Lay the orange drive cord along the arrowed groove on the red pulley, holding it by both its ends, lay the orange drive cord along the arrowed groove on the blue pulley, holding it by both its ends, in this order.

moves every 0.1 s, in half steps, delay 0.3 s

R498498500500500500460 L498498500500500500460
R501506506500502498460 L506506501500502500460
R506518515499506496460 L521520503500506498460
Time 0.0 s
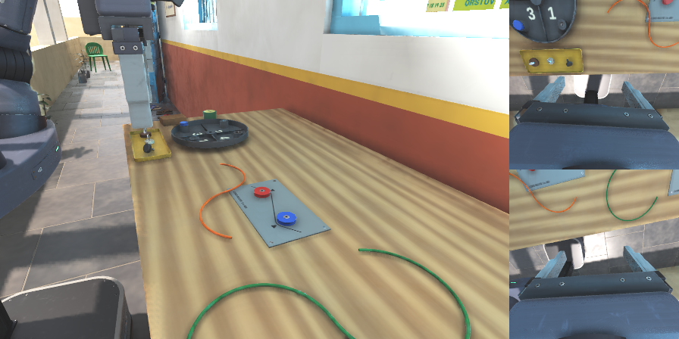C526 R466524340500600500529500404110e389450338 L435523446500600500529500404110e364447475

R514536526499510494500 L541538504499510496500
R522550535499516492500 L559552503499516496500
R527562540499518492460 L569564503499520494460
R529566542500520490460 L573568502499522494460
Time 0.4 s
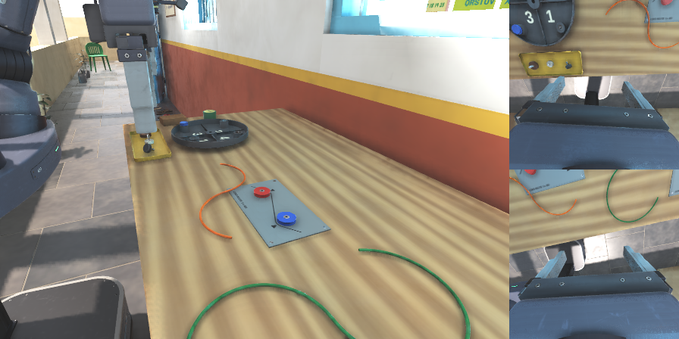C526 R468526342502600500526499404108e390450338 L438526446500600500527500404103e366448475

R527570544500522488460 L574570504499522492465
R527570542498524486500 L573572502499524492500
R529572542498526486500 L573574502499526492500
R529572540500528486500 L571574503498528490500
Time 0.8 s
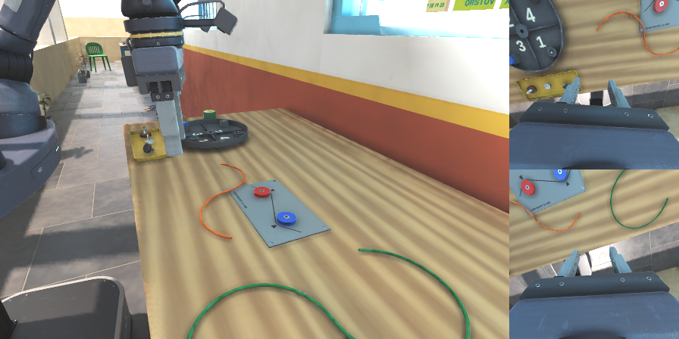C526 R474540350507600499513498401050e396452339 L453540447503600499513499401046e379455473

R526576538499530484500 L569576503498530490500
R524574537497532482500 L565576502498532490500
R521568531497532482500 L557572503500534490500
R518566525499532484500 L549568502500534490500
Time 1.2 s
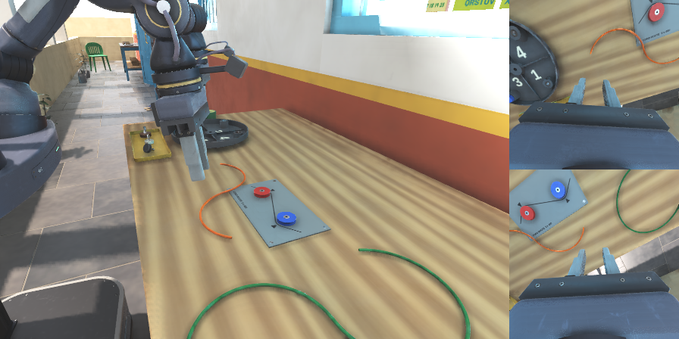C526 R480556358516599496493497400032e404456343 L469555447508600497494498400032e392467472

R515560518499532484500 L536562500498534490500
R510554513497532482500 L526554500498532490500
R506542509497528484500 L516544499498528490500
R503530506498522488500 L508532499499522492500
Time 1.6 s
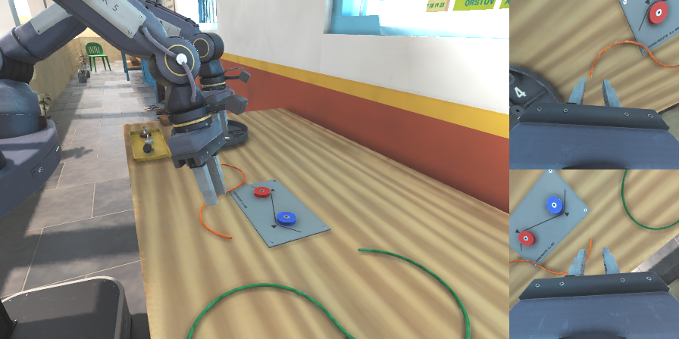C526 R485570364526596489471497404032e413460352 L480571447513599495470499405032e402481472

R500514500499514492500 L500516500499514496500
R498506500 L498504500
hold
R498498500
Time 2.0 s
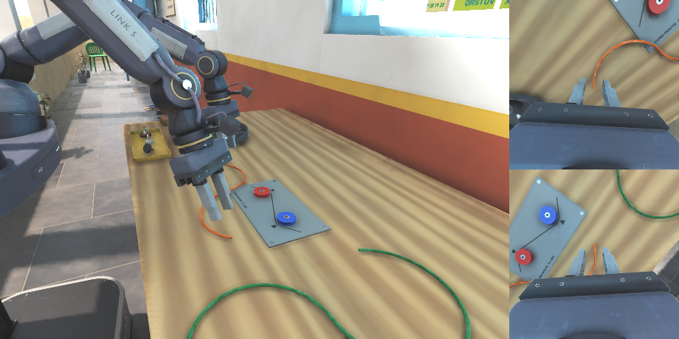C526 R487579365532593483454499411032e418463364 L484579447517598491453500412032e405488474

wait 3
R496496503 L496498503
hold
R496496501
L496496501
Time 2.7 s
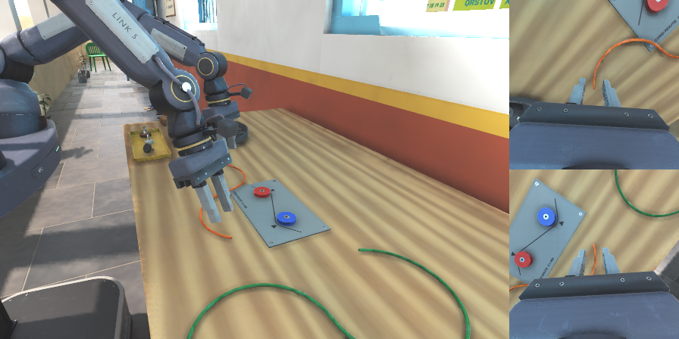C526 R487579365533593482452500412032e419463366 L484579447517598491452500412032e406488474

hold
R498502500 L498500500
R498514500502500502500 L498516498
R498528500 L496530499500498500500
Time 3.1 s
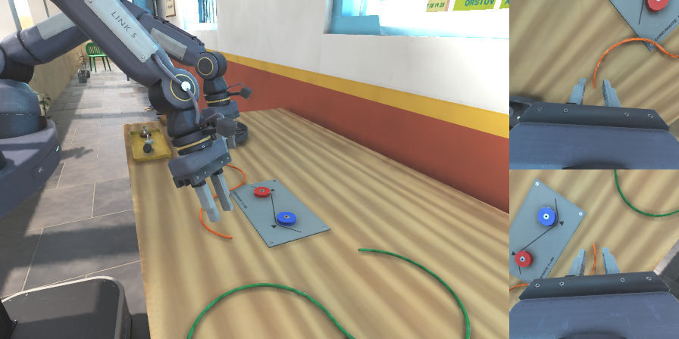C526 R486579365533593482452500412032e419463366 L483579448517598491452500412032e405488474

R498542498 L496544499500496500500
R496548499500498502500 L496546499
R496542501 L496542501
R498528500 L498528500
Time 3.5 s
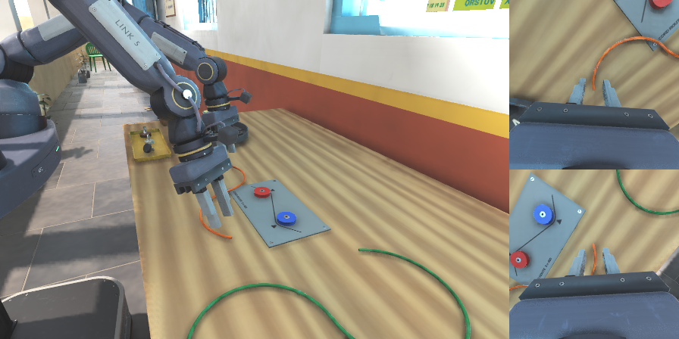C526 R486583365532593483452500412032e420465366 L483583447517598491453500412032e406490474

R498512500 L498514500
R498502500
L498502500
R498502500500500500468 L498502500500500500468
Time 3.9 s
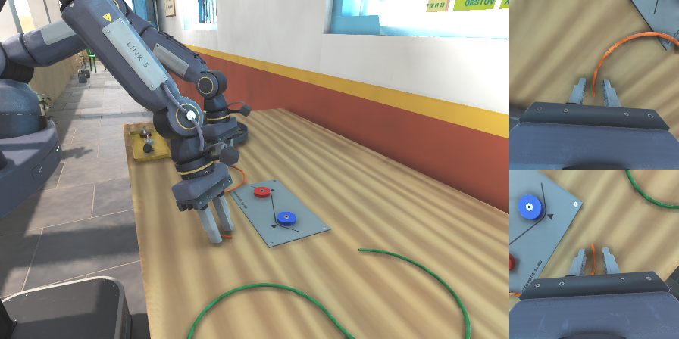C526 R486591365531594483453500412032e425470368 L483591447517598491454500411032e408494473

hold
hold
hold
hold
hold
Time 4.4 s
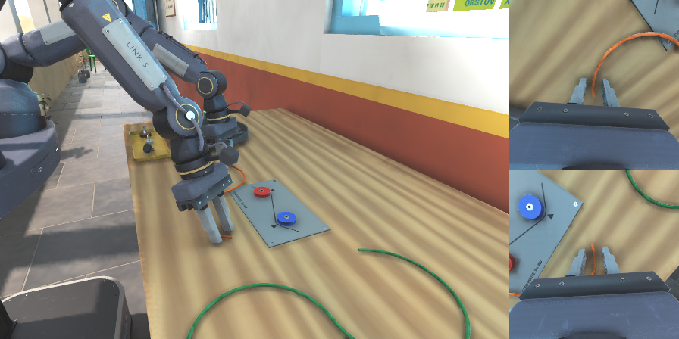C526 R486591365531593483453500412027e425470368 L483591447517598491454500411022e408494473

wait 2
R500486498502500498500e494492489 L498484498502500500500
R504466497501500496500e485482482 L498466498
R515444492503502493500e477474473 L502444498504504499500
R528436485503506491500e479478469 L506436497504506499500
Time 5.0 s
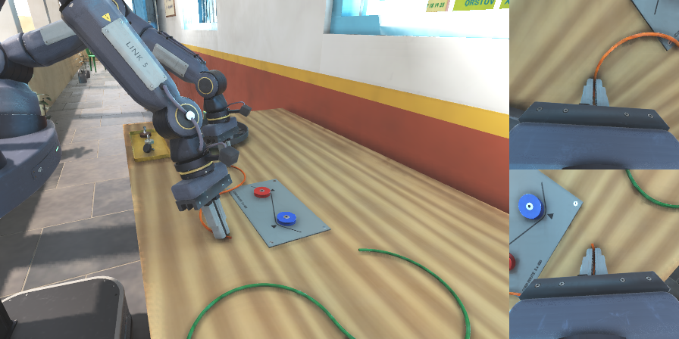C526 R486591365531594484453500412004e425470368 L483591447517598491454500411004e408494473

R545444475503510491500 L511444492504510499500
R562458470503512491500 L513456490504514499500
R579476465504512489500 L516478487504516499500
R592492465504514487500 L520492487502518498500
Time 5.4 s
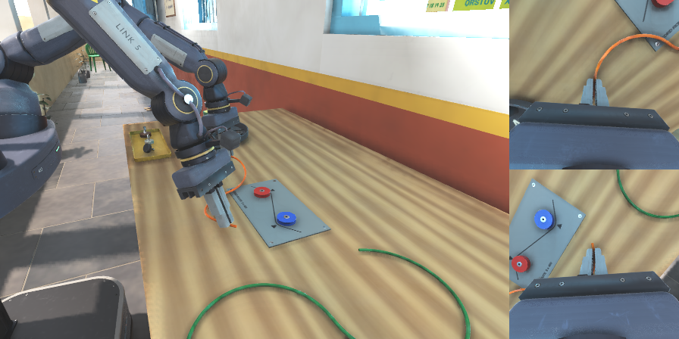C526 R489581363535592485452504413004e421466363 L484582447517598493452502412004e406490472

R602500465504516487500 L522502484502520498500
R608502466504518485500 L522504484504522497500
R613504472503518483500 L523506482506522497500
R612510478503518483500 L522508484504522497500
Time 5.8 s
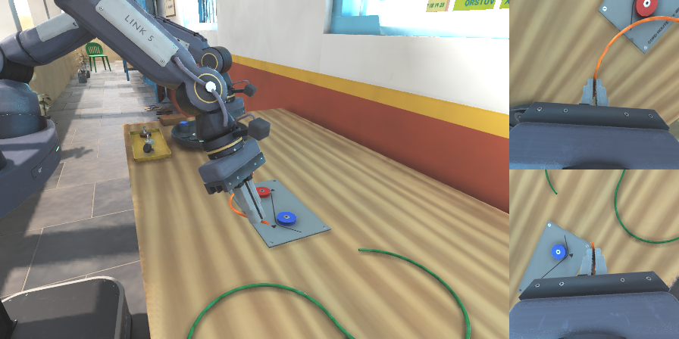C526 R505576356540590484444510418004e424470358 L488576444517598494442505418004e407491470

R609520486503518483500 L522520484504522497500
R598530492504516485500 L518532489504522497500
R575534500502514489500 L513536490504520497500
R549534504499514492500 L507536495504516497500
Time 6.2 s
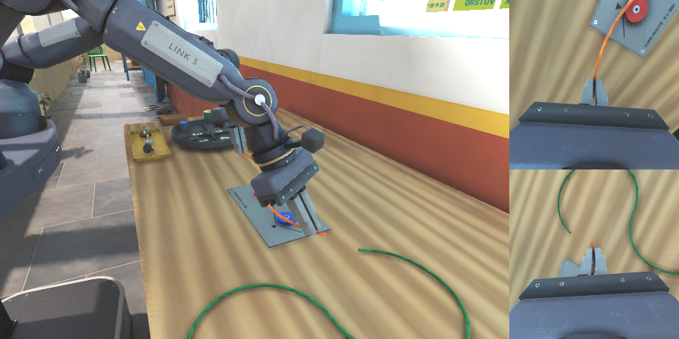C526 R529577350546587481435518426004e434486358 L493578440517598494430508429004e410498465

R521532503499512494500 L500536498504512497500
R502526500498506498500 L494530499
R489512494 L481516493502496502500
R483504493498502500500 L468506487501486506500
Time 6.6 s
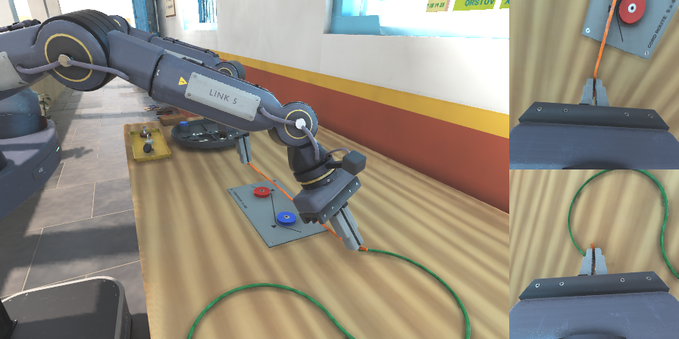C526 R546585349549584477429524434004e442509362 L497585438518598493421510440004e412507462

R485496492500502500500 L461498482499474506500
R489496496500502502500 L458498480497466507500
R493496497 L459498472497462505500
R496498499498500502500 L458498468497460505500
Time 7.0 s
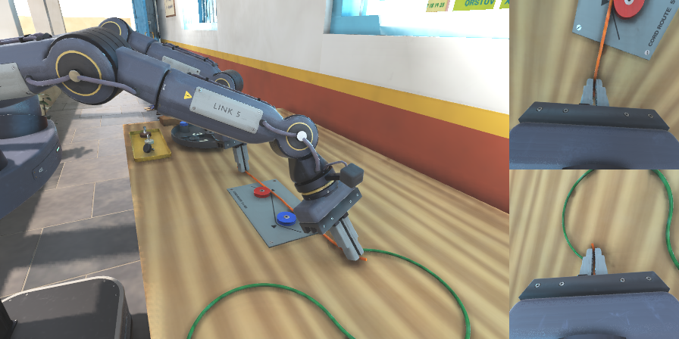C526 R545589348549583475427524436004e442511362 L494590435517598495422510439004e412507461

L460498464494460503500
R496496501498502500500 L464498465494462501500
R496496501498502500500 L473498472496470501500
L481498481498478502500
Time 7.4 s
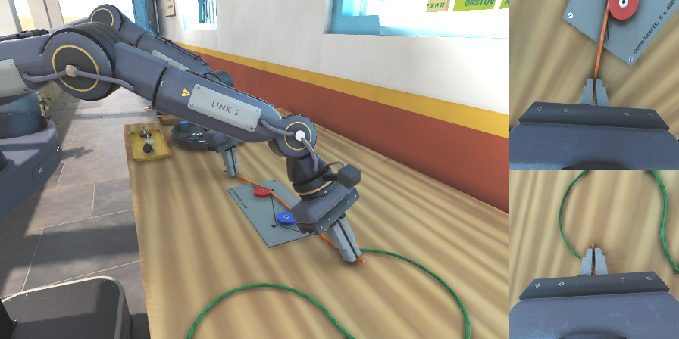C526 R544589348548584475426523437004e442510362 L486589430515599496439506421004e410500459

L486500490
R498496498
hold
L494498503
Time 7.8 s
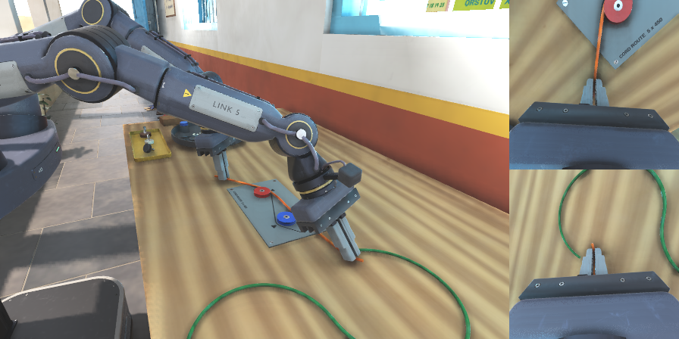C526 R544589348547584474425522437004e442511363 L482589423516599496458503409004e409495455

L494498501500498500500
R498490498498500500500 L491498495500492500500
R496482499498502502500 L488498488498484500500
R489468496499510504500 L485498480498478500500
R483458493499516506500 L484498478498476500500
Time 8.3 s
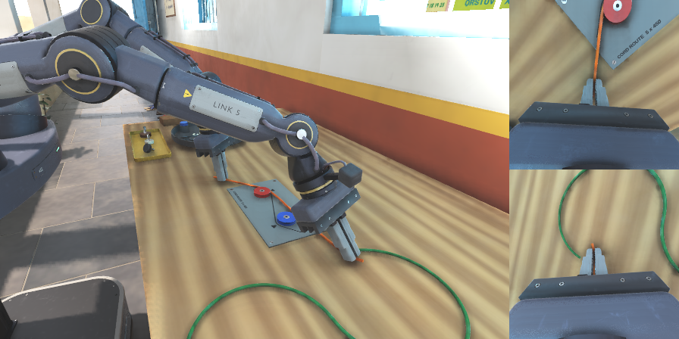C526 R544589348547585474425522437004e442511363 L481590423516599496460503409004e408495454

R472462488497520507500 L487498480498478500500
R459474482497520507500 L490500485498482502500
R435486476497522507500 L490500489500486502500
R416490471497522509500 L491498491500490500500
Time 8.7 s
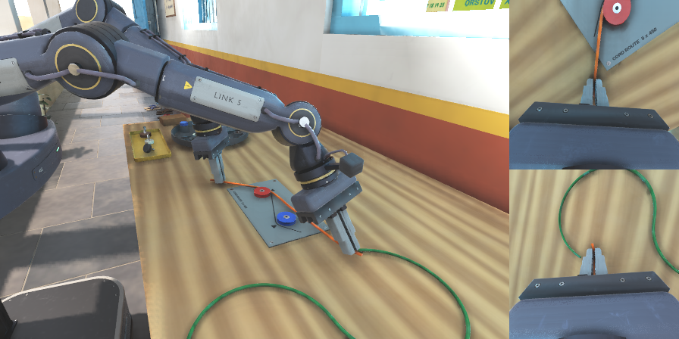C526 R542584348542586471421519442004e442509363 L480589419517599497473502404004e407494451

R402496471497522509500e475424494 L491498493500492500500
R401502477499522508500 L493498497
R410514484499520508500
R423524490499516508500
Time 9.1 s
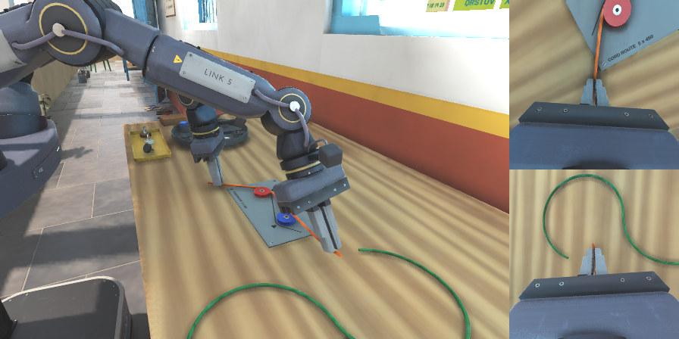C526 R531581343533587464413514454004e439497364 L479589416517599499483502402004e407493448

R444528495499510506500
R463526496499504504500
R481520497498494502500
R496514499498488502500
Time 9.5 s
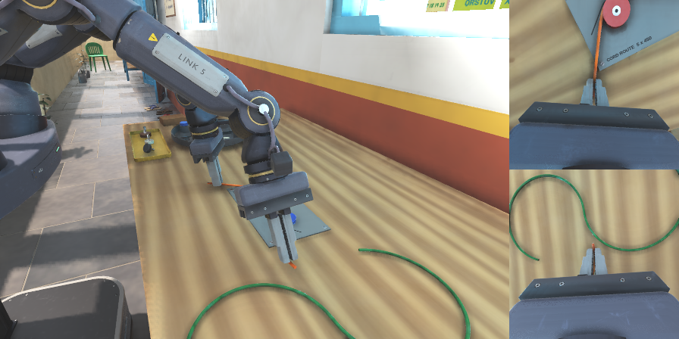C526 R513584340524589461407510466004e435486364 L479589415517599499485501401004e407493447

R518506497498486502500
R536502498498484502500
R547500501498482502500
R553498504496480501500 L494500501498500500500
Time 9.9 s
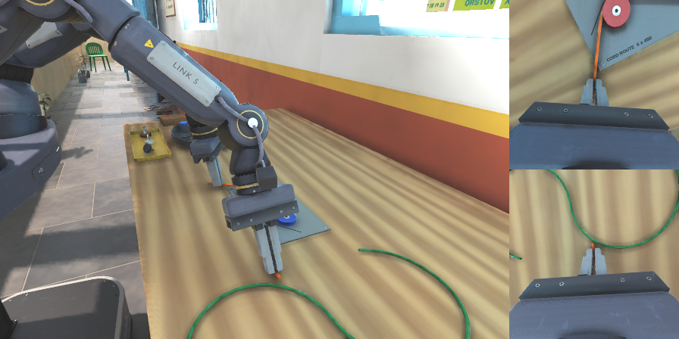C526 R509589340523589461407508464004e435486364 L479589415517599499485501401004e407494447

R558498509496474501500
R561496514496466501500
R562496520496460499500
R561496527495460497500
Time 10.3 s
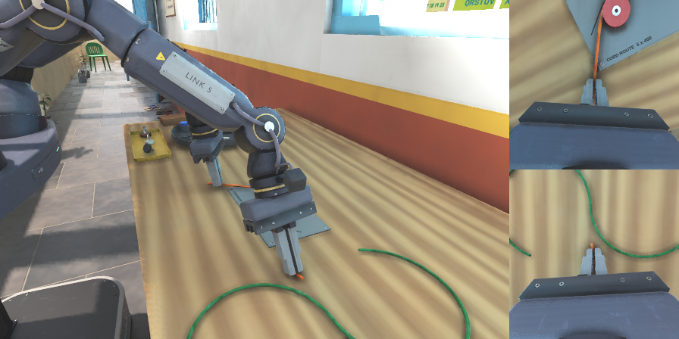C526 R519589340526589463412506453004e438493362 L479589415517598498485501401004e407493447

R556498534495460497500
R550498536495460497500
R545496539495460495500
R539494542495460495500
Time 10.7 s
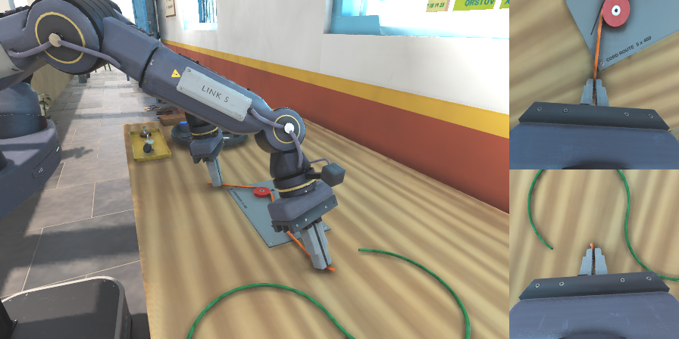C526 R532589344534589469427504432004e440502361 L479589415518598498485501401004e407493447

R536494547495460495500
R532496549497460492500
R526496550497462492500
R520496549497464492500
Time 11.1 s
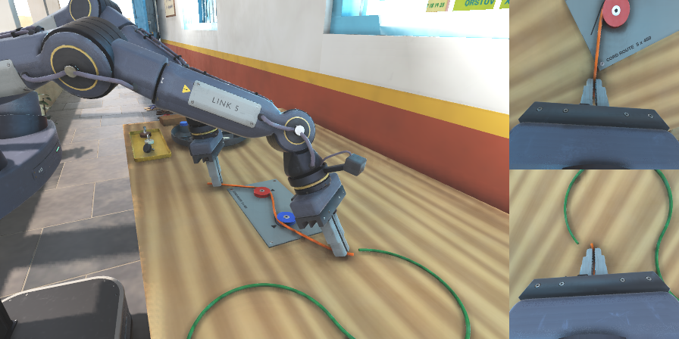C526 R541589352543587477448503415004e442510362 L479589415518598498485501401004e407493447

R515496540499470494500
R509496531499478496500
R505494517499488496500
hold
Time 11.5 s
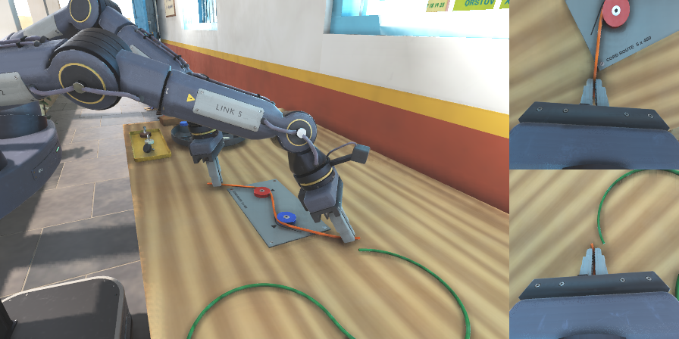C526 R547589362551585488473503404004e443513362 L479589415518598498485501401004e407493447

hold
hold
R500496500500498498540 L494498501500500502540
R500496500500498498540 L494498501500500502540
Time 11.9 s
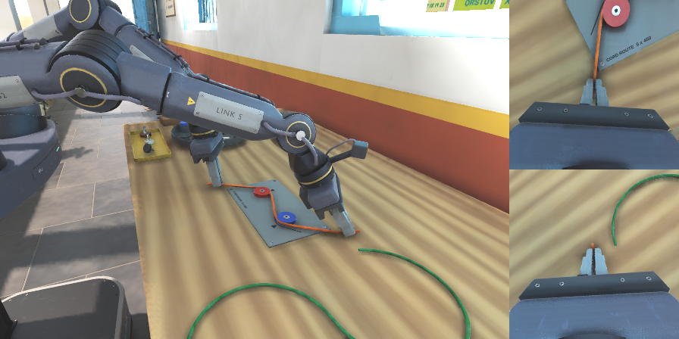C526 R548589366553584493482503402004e443514362 L479589415518598498485501401004e407493447

R500494500500500498540 L494500501500500502540
R498496502500500498540 L496500501498500500540
R496496503500500498540 L498498502498500500530
R496496503500500500540
R496496503500500500540
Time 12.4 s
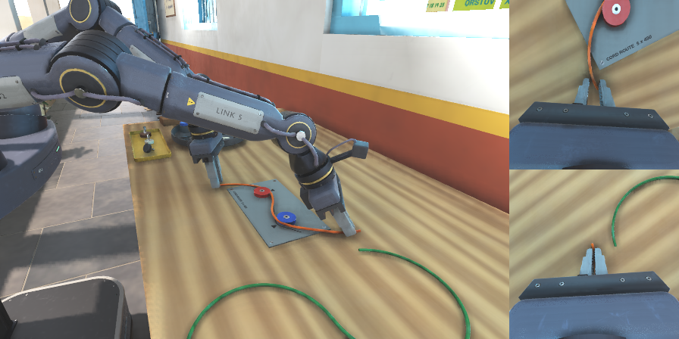C526 R548589366554584493483503402004e443514362 L478590415517599498485501401026e407493447

R496498503500500500540 L496498501
R498496500500500500538
hold
R496498501
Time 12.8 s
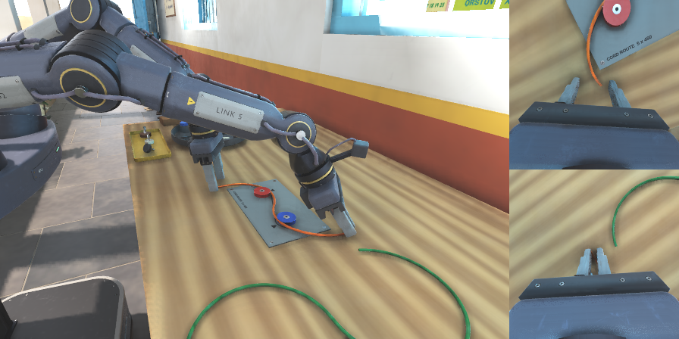C526 R548589366554584493483503402018e443514362 L478590415516599497485500401056e407493448

hold
hold
hold
hold
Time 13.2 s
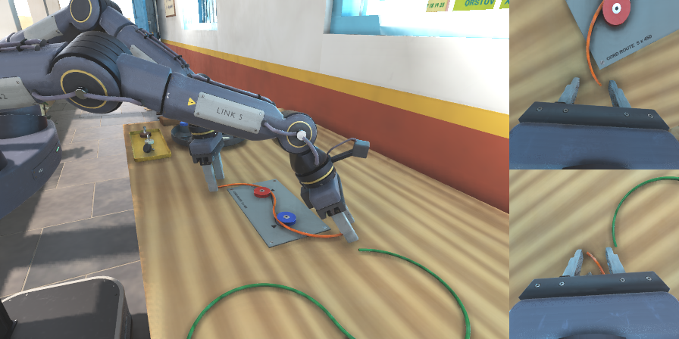C526 R549589366554584493483503402044e443514362 L478590415516599497485500401056e407493448

hold
hold
hold
R492490501500500498516 L496490501500500500516e501500506
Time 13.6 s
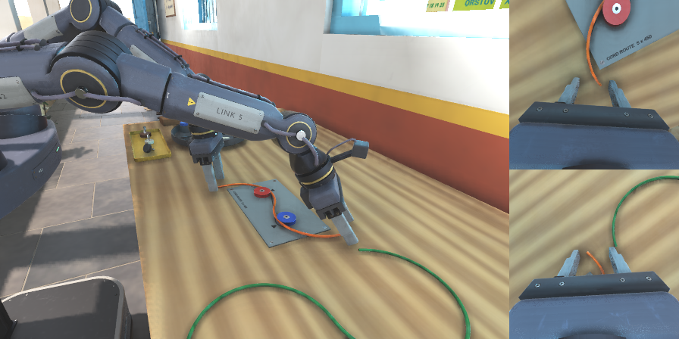C526 R549589366554584493483503402056e443514362 L478589415516599497485500401056e407493448

R484476503 L492474503e496486511
R472452504498500500500 L483452507e488464512
R462434504 L473432508e478446514
R460420502 L465422510e471436519
R461418498 L459420513e467434522
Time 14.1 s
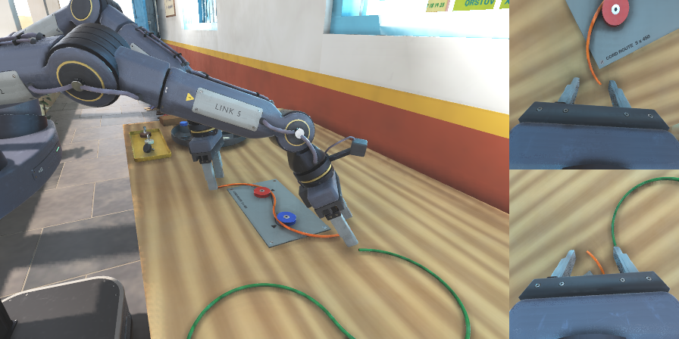C526 R548587366554584493483503402072e442510361 L478587415516599497485500401056e407492449

R468430501 L461432512e469444519
R476446500 L469450511e474460516
R484466501 L479470507e485478510
Le495492505
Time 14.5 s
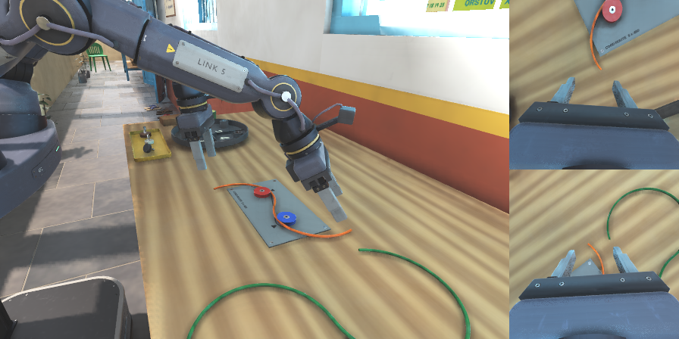C526 R540573367554584493483503402072e437492359 L472573417517599497485500401072e401479453

L496496503
R498498500
hold
hold
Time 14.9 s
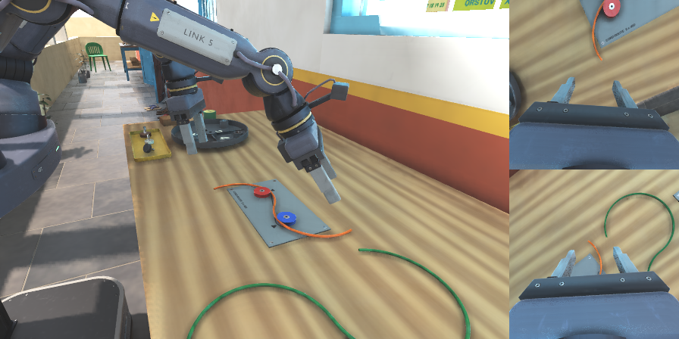C526 R537565366554584493483503402072e434485358 L467566419517599497485500401072e397472455

hold
hold
hold
hold
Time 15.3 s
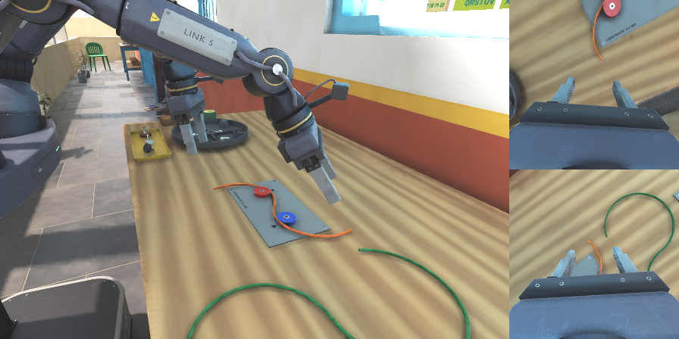C526 R537565366554584493483503402072e434485358 L467566419516599497485500401072e397472455

hold
hold
hold
hold
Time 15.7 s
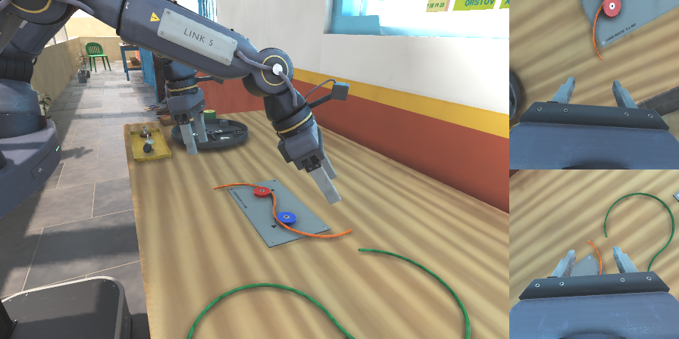C526 R537565366554584493483503402072e434485358 L468566419516599498485500401072e397472455

done
